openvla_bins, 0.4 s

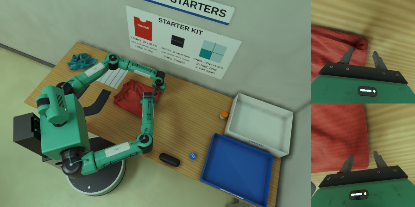R -64 49 1595, -5 46 89, 87 45 -19, 64. L 25 -105 1685, -4 48 88, 91 37 -16, 64. Base. Camera 2303, 3 -48 -88

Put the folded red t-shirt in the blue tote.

130 141 146 134 119 133 153 129 138 147 135 114 136 156 128 128 128
